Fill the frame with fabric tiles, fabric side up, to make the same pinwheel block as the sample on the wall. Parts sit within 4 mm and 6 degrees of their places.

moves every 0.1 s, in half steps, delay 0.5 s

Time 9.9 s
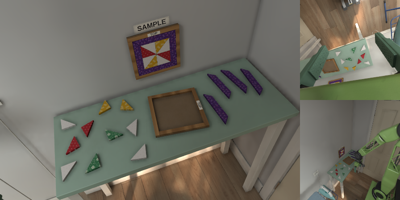C547 R428576270500600499402500481104e441423198

hold
B501500496
B505500486
B510500473
B515500459
B519501448
B522502439
B525503433
B526505429
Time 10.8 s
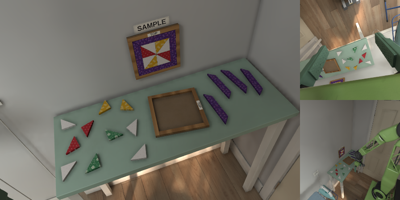C547 R432576273500600500401500486104e441423200

B526506427
B525507429
B523508433
B521508440
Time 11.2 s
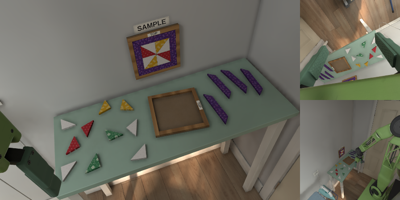C547 R447576283500600499400500504104e443423210

B517508449
B512507460
B508505473
B504502487
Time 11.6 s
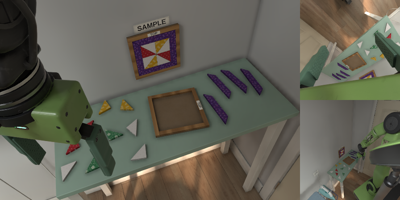C547 R464576291500600499403500526104e445423221

hold
hold
hold
hold
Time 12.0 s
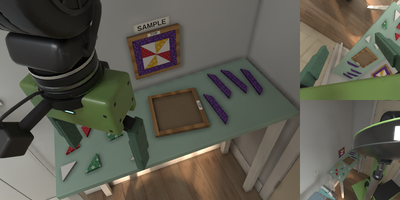C547 R474576293500600499407500538104e446423226

hold
R501504504
R510520527
R524540550500498500460
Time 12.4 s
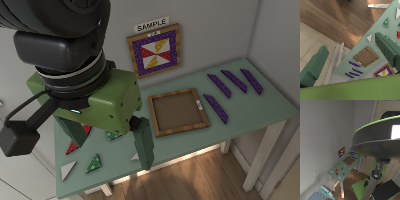C547 R475576293500600499408500538104e446423226

R531562560500496500460
R532574553503492500460
R532578547503488500460
R535578545500484500461
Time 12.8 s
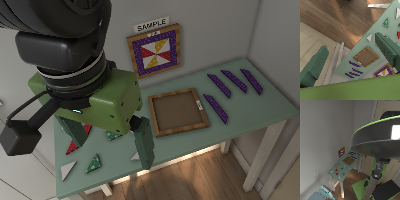C547 R476577296500600500408500538104e448424231

R539576552500484500500
R542574560501484499500
R545574571501484499500
R548574577500484500500
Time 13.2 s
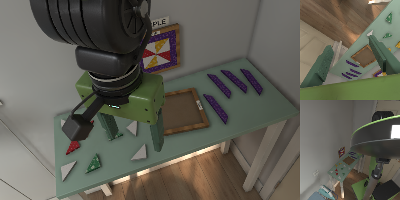C547 R483593308500600500406500533063e460429257

R551574582500484500500
R553576584501484499500
R553578587501484499500
R553578587501484499500
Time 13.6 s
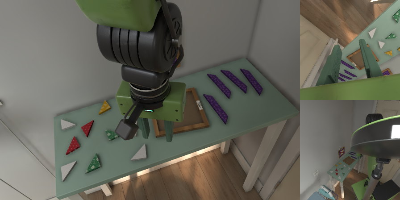C547 R492610321500600500402500521038e474439283

R553576584501484499500
R553576584501484499500
R553578587503484500500
R553578587501484501500
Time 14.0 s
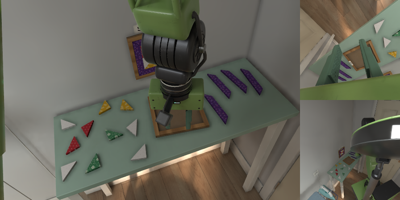C547 R504627340500600499400500508038e487455306

R554576585500484500500
R554576585501484499500
R551578585501482499500
R553578587501482499500
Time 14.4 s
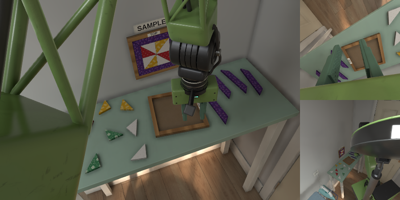C547 R516645359500600500400500495038e498473324

R553576587501484499500
R553574584501484499500
R548564577503486500500
R541550567503488500500
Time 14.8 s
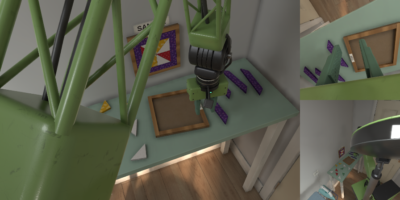C547 R527662377499600499402499482038e507492339

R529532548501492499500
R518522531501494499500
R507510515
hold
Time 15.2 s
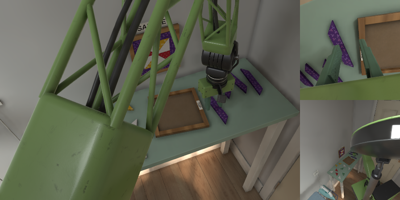C547 R539679396499600499404499471038e514513350

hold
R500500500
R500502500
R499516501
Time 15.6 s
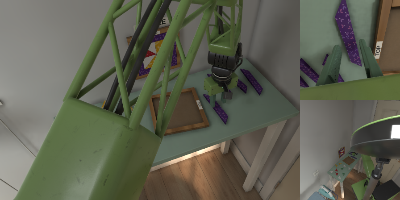C547 R544684403500600500406500466038e517521353

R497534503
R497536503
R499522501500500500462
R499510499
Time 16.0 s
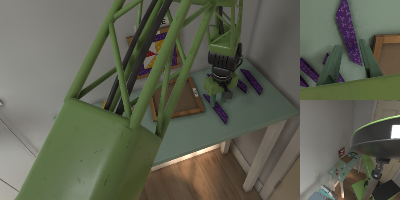C547 R544684403500600500406500466038e517521353

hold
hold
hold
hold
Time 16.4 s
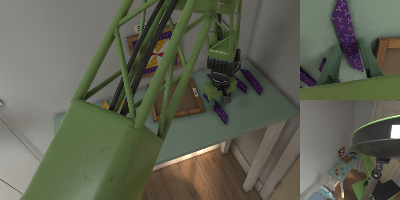C547 R543691404500600500406500466038e517526356

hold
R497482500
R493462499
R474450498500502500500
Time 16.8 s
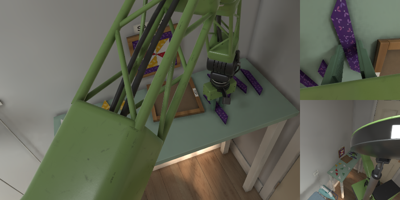C547 R543691403500600500406500466026e518526356

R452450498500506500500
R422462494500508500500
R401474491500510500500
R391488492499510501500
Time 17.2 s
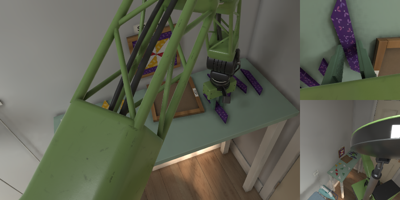C547 R542687403500600500406500466026e516523355

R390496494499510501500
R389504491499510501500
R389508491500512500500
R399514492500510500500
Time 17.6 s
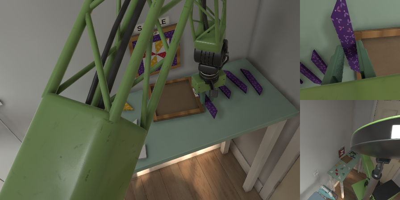C547 R526679402500600501404500472026e505512355

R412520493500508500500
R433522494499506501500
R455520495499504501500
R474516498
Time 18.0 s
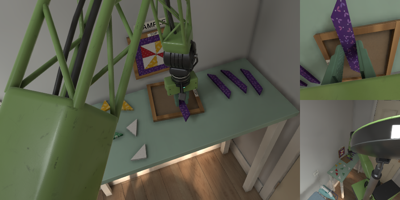C547 R502679401500600500402500480026e488509359

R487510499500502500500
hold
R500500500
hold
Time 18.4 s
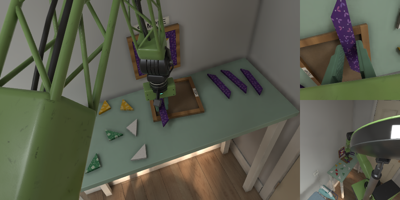C547 R486684399500600500401500485026e478511363

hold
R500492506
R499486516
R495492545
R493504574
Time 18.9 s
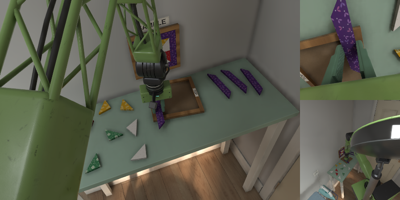C547 R484685399500600500401500486026e476512364

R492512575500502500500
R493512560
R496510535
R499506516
